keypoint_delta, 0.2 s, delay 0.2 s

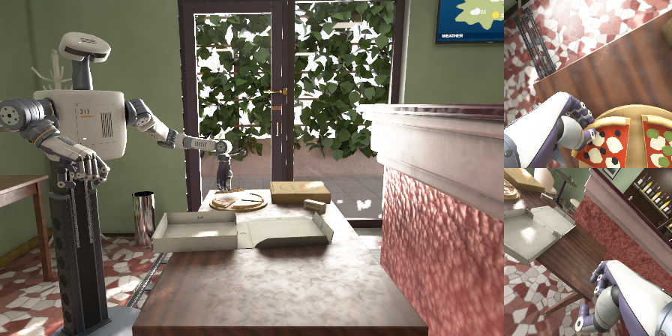R -415 199 826, 8 100 1, 99 -8 8, 28, tips 16 17 107, 16 77 108, 6 44 74, -9 40 66, -21 39 60. L -122 426 1707, 14 72 -68, 15 -70 -70, 7, tips 15 -36 124, 21 -58 125, 4 -58 125, -13 -54 122, -27 -56 109. Base. Camera 1282, 0 18 98, 100 1 0

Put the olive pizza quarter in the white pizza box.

R499500500496500499505499500t500500500i500500500m500500500r500500500l500500500 L501478496497511511499500502t502486495i499511497m501506498r500501499l500501500 B500500500
